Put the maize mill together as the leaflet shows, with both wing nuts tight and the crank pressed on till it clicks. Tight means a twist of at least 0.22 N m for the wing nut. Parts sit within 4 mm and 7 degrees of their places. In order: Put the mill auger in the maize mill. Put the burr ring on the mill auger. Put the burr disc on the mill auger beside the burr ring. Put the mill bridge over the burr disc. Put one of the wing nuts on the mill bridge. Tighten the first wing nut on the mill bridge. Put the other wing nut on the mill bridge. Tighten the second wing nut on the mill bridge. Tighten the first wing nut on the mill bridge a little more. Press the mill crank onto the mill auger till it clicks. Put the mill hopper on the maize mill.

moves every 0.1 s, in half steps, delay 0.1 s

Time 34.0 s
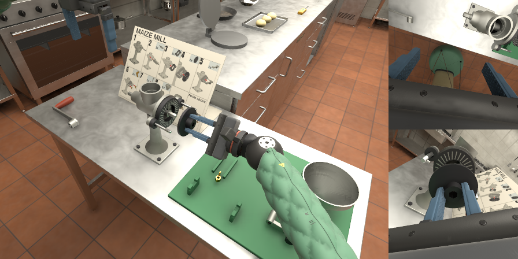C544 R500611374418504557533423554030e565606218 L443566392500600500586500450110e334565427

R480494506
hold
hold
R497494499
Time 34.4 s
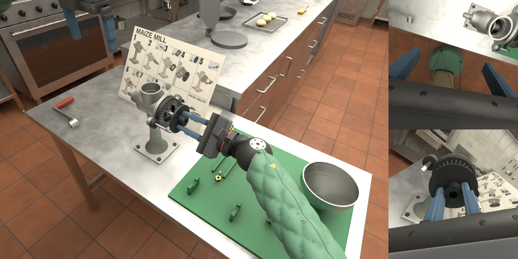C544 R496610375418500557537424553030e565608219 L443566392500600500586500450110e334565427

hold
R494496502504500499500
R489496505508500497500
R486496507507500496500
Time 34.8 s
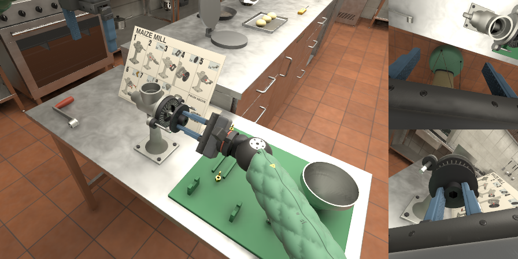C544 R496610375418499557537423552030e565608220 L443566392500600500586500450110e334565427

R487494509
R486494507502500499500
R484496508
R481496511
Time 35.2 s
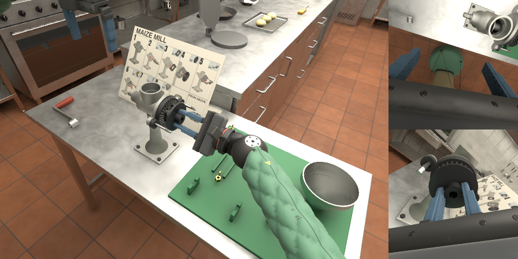C544 R493610377418500557535421550030e565609222 L443566392500600500586500450110e334565427

R477494513e502504528
R479494512e502500528
R482494509
R487494506
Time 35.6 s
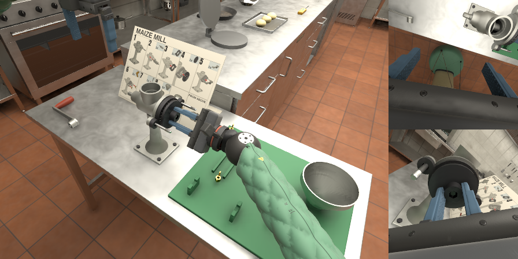C544 R490610380418500557535421550030e566609226 L443566392500600500586500450110e334565427

hold
hold
hold
R496496501500500500514
hold
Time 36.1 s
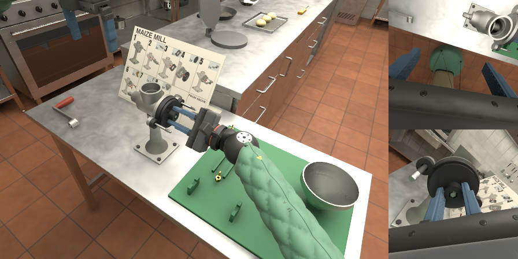C544 R489610380418500557535421550030e566609227 L443566392500600500586500450110e334565427

hold
hold
R501498497
R521498481
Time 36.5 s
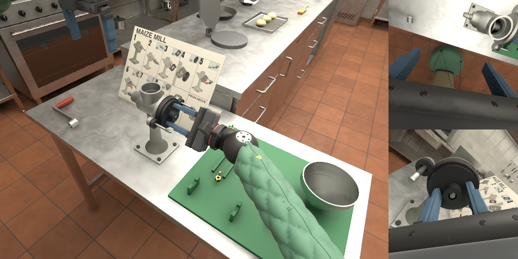C544 R489609381418500557535421550044e566609227 L442566392500600500586500450110e334565427

R546498464
R556504458495504496500
R554510459487506492500
R546516462478510488500
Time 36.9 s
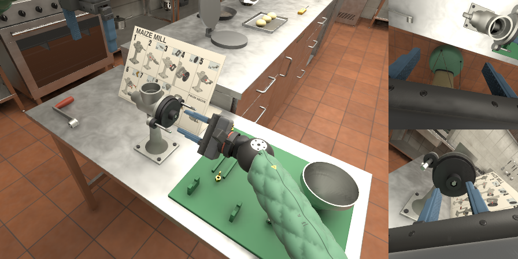C544 R498610374419503559535422551044e565608219 L443566392500600500586500450110e335565427

R545522463473514485500e495460453
R543526464470514484500e495458460
R545526463469514482500
R545528463469516482500
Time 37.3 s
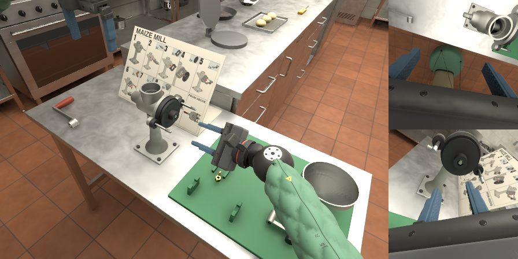C544 R508616366426522563532430563044e564600207 L442566392500600500586500450110e334565427

R545524463469516482500
R545526460469516482500
R545526460469514482500
R545526460469514482500
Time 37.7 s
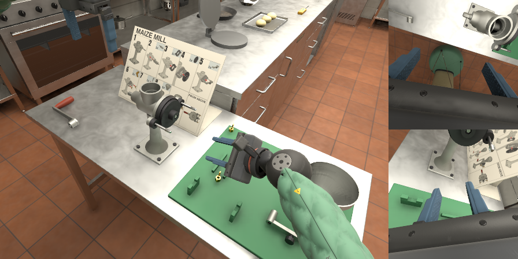C544 R519622358437545564532441574044e562595198 L443566392500600500586500450110e334565427

R545524460469514482482
R545524460469516482500
R545524460469516482500
R544524458467514483500
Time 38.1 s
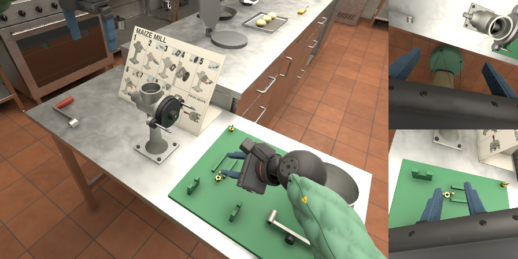C544 R529628350450565557534454582027e560593192 L443566392500600500586500450110e334565427

R548524456467514483500
R548524456469516482500
R545524455469516482500
R545522455469514482500
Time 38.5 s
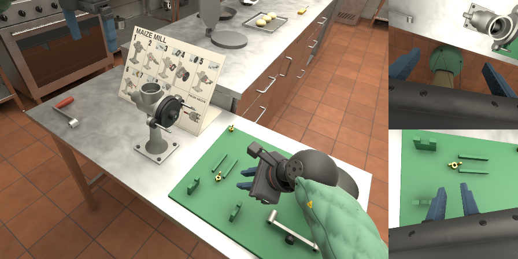C544 R539634341465582546539469586026e559593190 L443566392500600500586500450110e334565427

R546522457469514482500e503492512
R548522456469514482500e503488515
R545520455469514482500e506492516
R544520454467516483500
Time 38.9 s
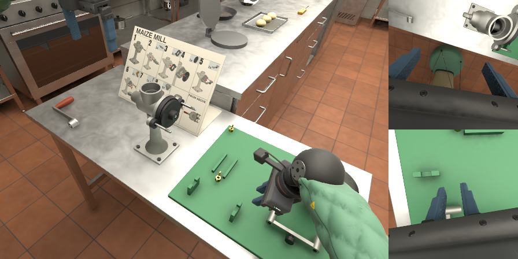C544 R548638333477592531545481587026e559591189 L443566392500600500586500450110e334565427

R544520454467516483500
R545522455469514482500
R545520455469514482500
R534514465477512487500
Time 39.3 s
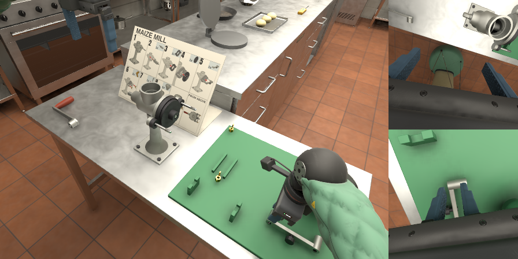C544 R559644322493599509554496584026e560591191 L443566392500600500586500450110e334565427

R520506477484508491500
R508500487491502494500
R501498494496500498500
hold
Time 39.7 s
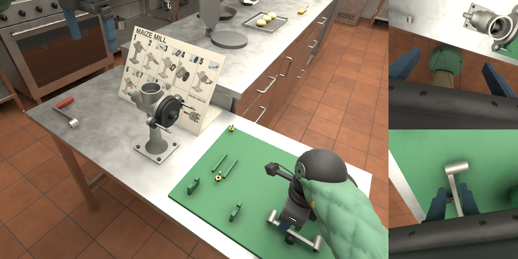C544 R564646318499600499558502582026e560591192 L443566392500600500586500450110e334565427

hold
R496514501
R494532499499500498500
R496536498
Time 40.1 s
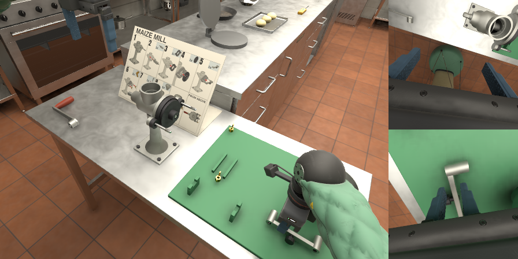C544 R563648318499600499558502581026e560591192 L442566392500600500586500450110e334565427

R497526499
R497512499
hold
hold
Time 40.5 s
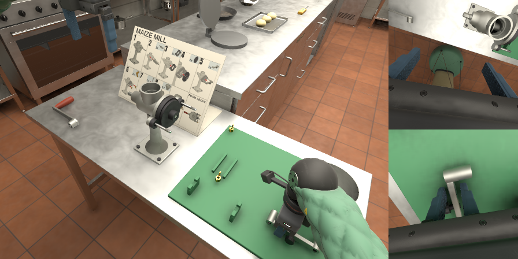C544 R563654318499600498558502581026e560592193 L443566392500600500586500450110e334565427

hold
hold
hold
R500496500
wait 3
R497496499500500500474
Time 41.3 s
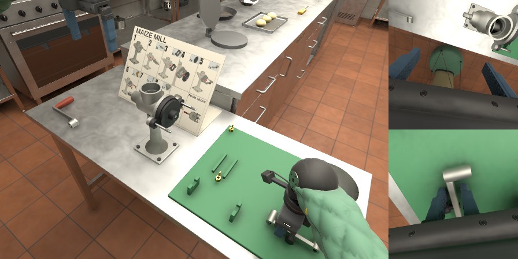C544 R563654318499600498558502581026e560592193 L443566392500600500586500450110e334565427

hold
hold
hold
R496482501500498500500
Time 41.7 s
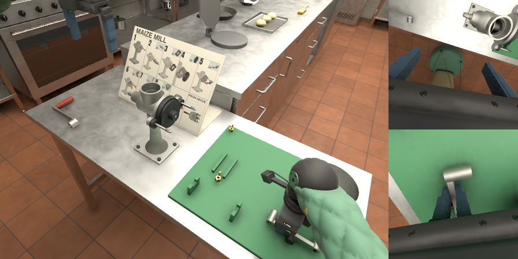C544 R563653318499600498558502581010e560592193 L443566392500600500586500450110e334565427

R492458503500496500500
R481442511500488500500
R465446523500474500500e510482532
R452456532500464500500
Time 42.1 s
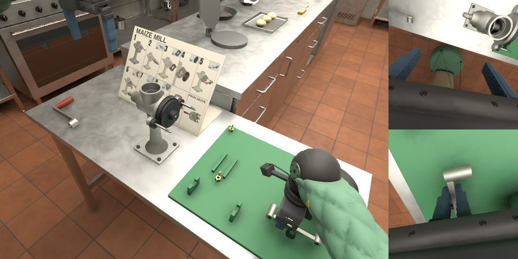C544 R561646320499600498553502585010e560591193 L443566392500600500586500450110e334565427

R448462537500460500500
R448464537500460500500
R448464537502460499500
R447464536502460499500
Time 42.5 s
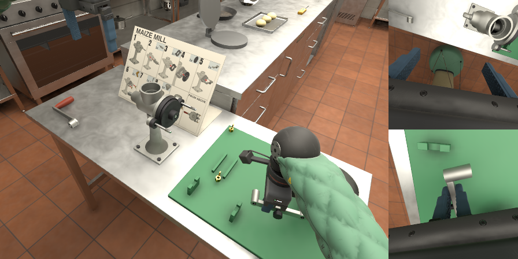C544 R551639327499600498527502596010e563588201 L443566392500600500586500450110e334565427

R447464536502460499500
R445462537500460500500e510480561
R447464536500460500500e507476558
R447464536500460500500
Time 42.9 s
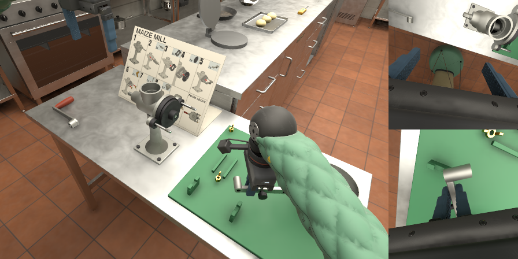C544 R540633335500600498498502600010e564585211 L443566392500600500586500450110e334565427

R447464536502460499500
R445462537502460499500
R448462537502460499500 L496498498
R450464536500462500500
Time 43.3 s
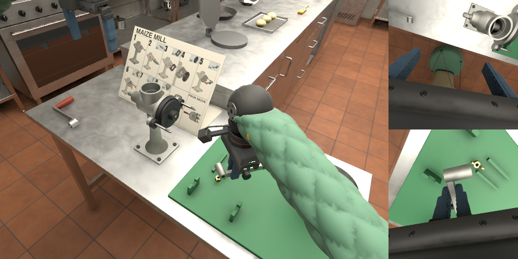C544 R530626343500600499469501595010e565581221 L443566392500600500586500450110e334565427

R447464536500460500500
R445464537500460500500e500480565
R447466536500460500500e498476562
R445464537503460501500
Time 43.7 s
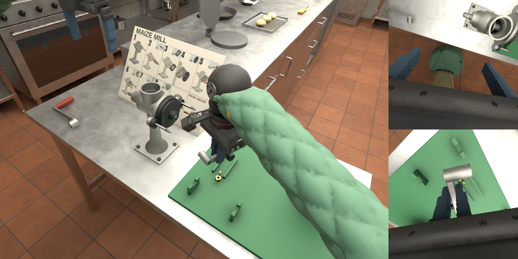C544 R519620350500600499443501582010e565577233 L443566392500600500586500450110e334565427

R447464536503460501500
R448466537502464499500
R447468536500466500500
R455478530500476500500
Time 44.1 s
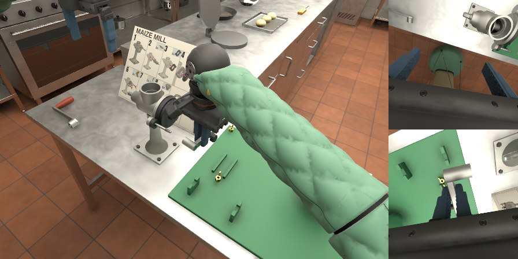C544 R509613358500600500423500564010e564573245 L442566392500600500586500450110e335565427

R467486522
R481494511
hold
hold
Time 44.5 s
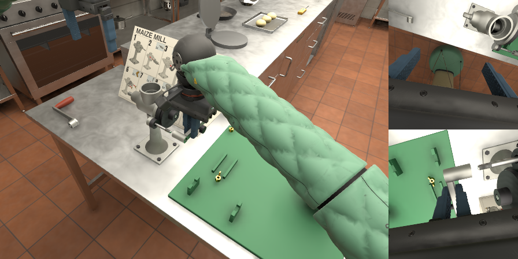C544 R503612362500600500418500557010e563571253 L442566392500600500586500450110e335565427

hold
hold
R491496504502500499500
R486496507e496496519
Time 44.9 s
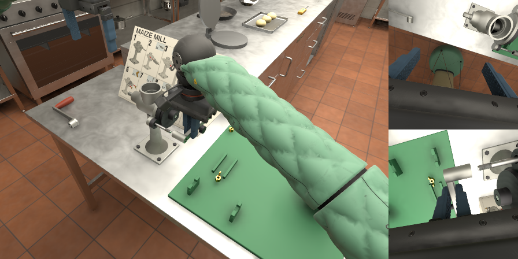C544 R503612362500600500418500558010e563571253 L442566392500600500586500450110e335565427

R484496508
R486494507
R487494506
R487494506
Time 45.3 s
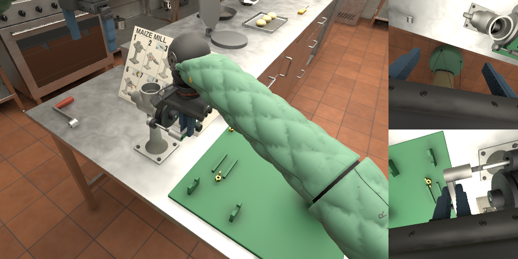C544 R500612364500600500418500558010e563570255 L442566392500600500586500450110e335565427

hold
hold
hold
R486496507
R474496515
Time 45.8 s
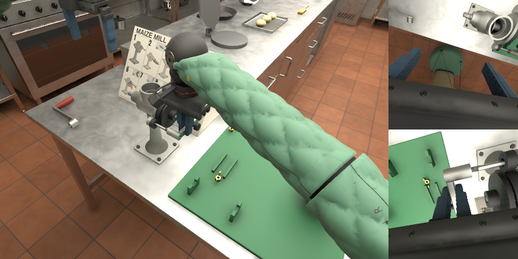C544 R499612365500600500418500558010e562570256 L442566392500600500586500450110e335565427

R467496520
R469494518
R471494517
R472496516e490494536
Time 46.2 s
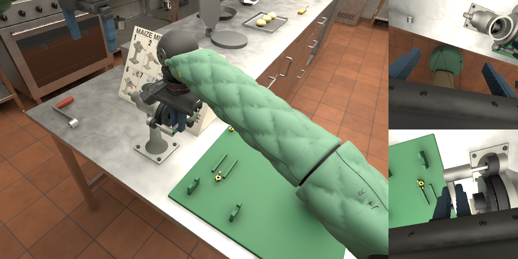C544 R494612368500600500418500558010e561569262 L442566392500600500586500450110e335565427

R477496513
R484494508
R491494504
hold
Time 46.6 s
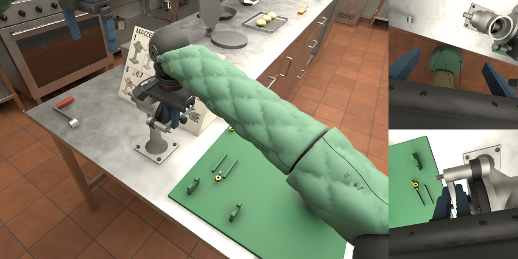C544 R490612371500600500418500557010e560568267 L442566392500600500586500450110e335565427

hold
hold
R494496502500500500514
R494498502500500500508
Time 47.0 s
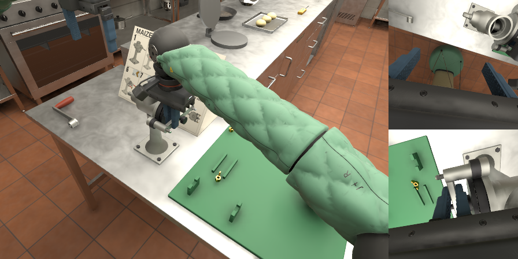C544 R490612371500600500418500557010e560568267 L443566392500600500586500450110e335565427

hold
R494498502
hold
hold
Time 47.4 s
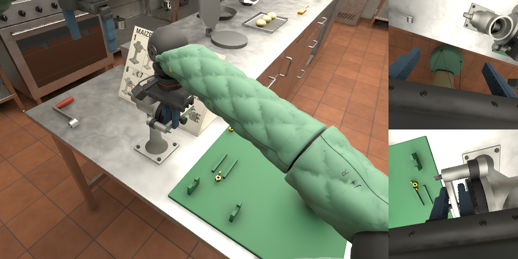C544 R490612371500600500418500557018e559568268 L442566392500600500586500450110e334565427

R497482499
R497454499
R504440495
R514452488500498500500
R533482480500496500500
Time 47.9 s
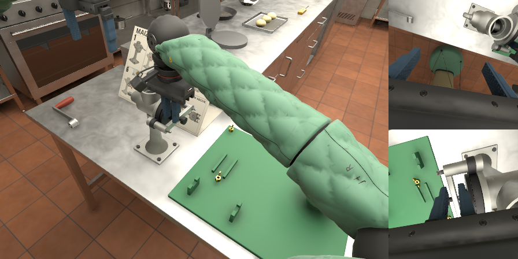C544 R490605371500600500418500557018e559565267 L442566392500600500586500450110e335565427

R552518470500494500500e514520457
R566544463500492500500
R571554462500492500500
R570560465500492500500
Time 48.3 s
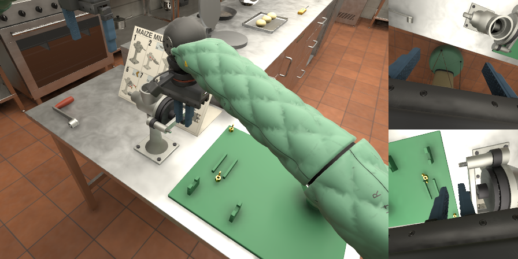C544 R500607366500600500416500554018e562568257 L442566392500600500586500450110e335565427

R565566468500492500500
R562572470499490498500e511540452
R555576475499490498500e508534458
R550580481500488500500
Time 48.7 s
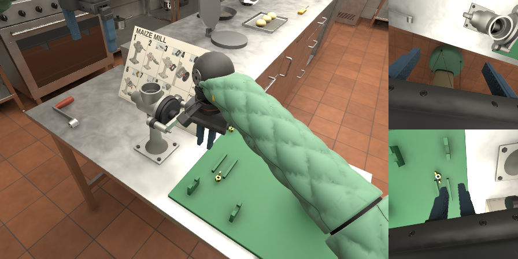C544 R514621359500600500413500549018e565577244 L442566392500600500586500450110e334565427

R541586489502488499500
R530578494502490499500
R518560498499492498500
R509532499500494500500
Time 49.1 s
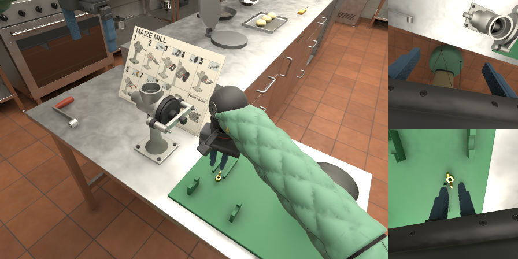C544 R524639357500600500409500541018e566585238 L443566392500600500586500450110e334565427

R503512501
hold
hold
hold
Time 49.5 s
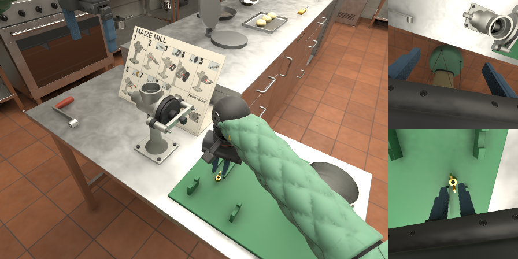C544 R525643357500600500408500539018e566587237 L442566392500600500586500450110e334565427

R499516498
R499534498499500498500
R497536499
R497522499e501506509
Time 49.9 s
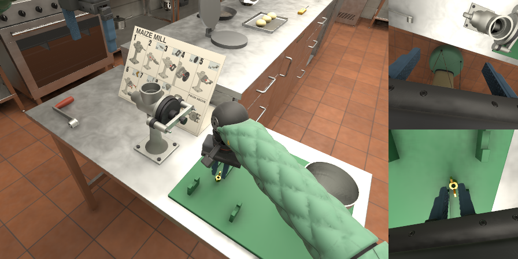C544 R525648357500600500408500539018e566588237 L442566392500600500586500450110e335565427

R496512498e499502513
hold
hold
hold
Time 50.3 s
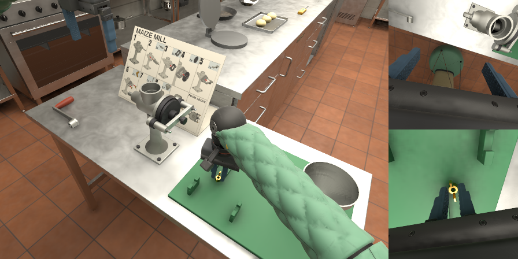C544 R525651357500600500408500539018e566588238 L442566392500600500586500450110e334565427

R500496500500500500482
hold
R497496499
hold
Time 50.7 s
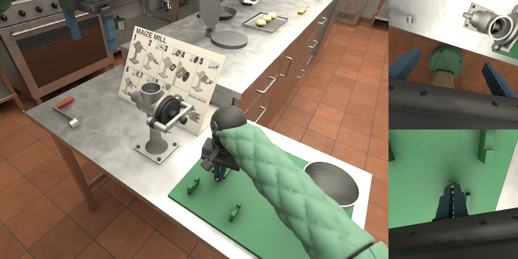C544 R526651357500600500408500539003e566588238 L442566392500600500586500450110e335565427

R497492499
R497472499501502502500
R495450503502504506500
R490450507502508518500
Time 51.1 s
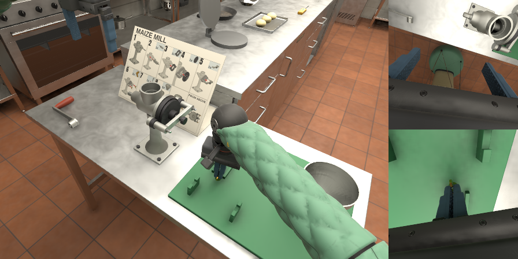C544 R525648357499600500408499540003e566588237 L443566392500600500586500450110e335565427

R488464511502514528500
R487474513502518532500
R485474517502518535500
R485474517503518537500
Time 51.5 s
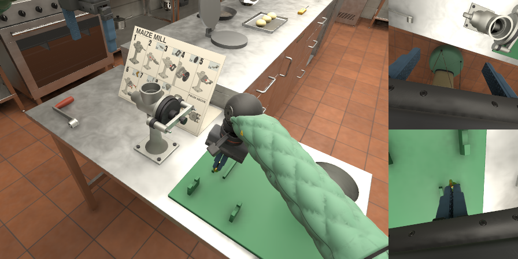C544 R523641359480598503415482549003e566588236 L443566392500600500586500450110e335565427

R485474517503518537500e501512502
R484472516505518535500e500510500
R485470517503518534500
R487474516502518535500
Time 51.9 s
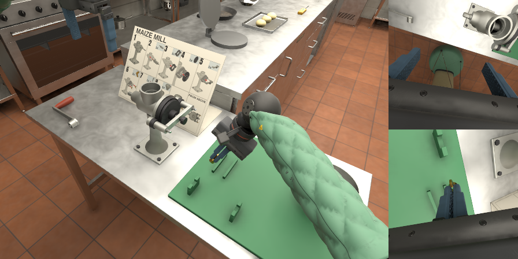C544 R521636363457590509429460558003e567589234 L442566392500600500586500450110e334564427

R488470518502518535500
R487470516503520537500
R488470518505518535500
R488470518505518535500
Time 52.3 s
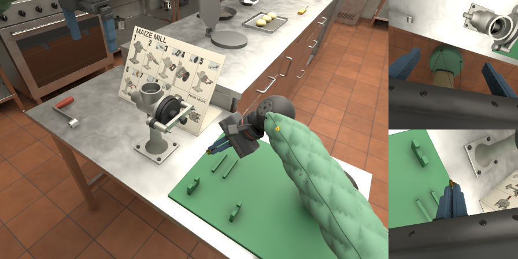C544 R519630367437576517450444566003e567593232 L443566392500600500586500450110e334565427

R488472518503518534500
R490470517502518535500e500516500
R490468517503518537500
R491468518503518537500
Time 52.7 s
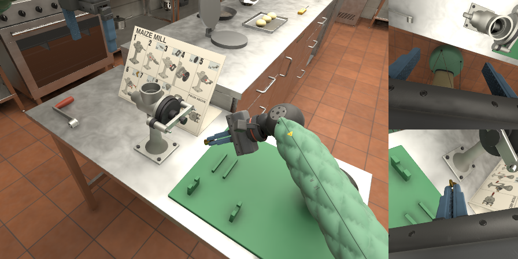C544 R517626370424560526471434569003e567597229 L442566392500600500586500450110e334565427

R491470518503518534500
R491470518503518534500
R492468517502520535500
R492468517503520537500
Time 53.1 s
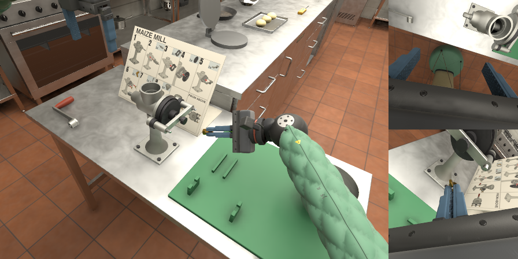C544 R515619374415537539501428570003e566601227 L442566392500600500586500450110e334565427

R493468519503518537500
R493468519505518535500e498524501
R493468519503518534500
R491472518502516532500
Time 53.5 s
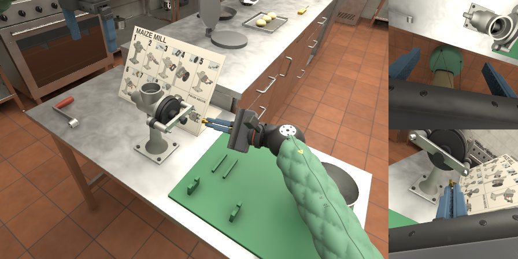C544 R515613379415514551528431566003e566605224 L443566392500600500586500450110e334565427

R486476519502514528500
R481484518503508515500
R480492513
R486494507
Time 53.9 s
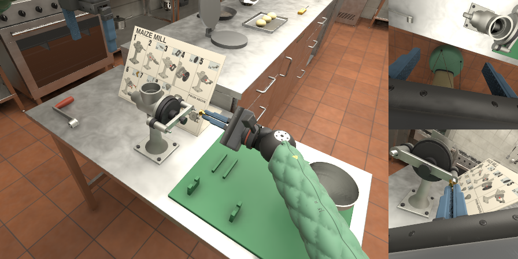C544 R512609382418500557544435563003e566609224 L442566392500600500586500450110e334565427

R492496503500500500500
hold
hold
R494498502498502501500
R489498505497502499500
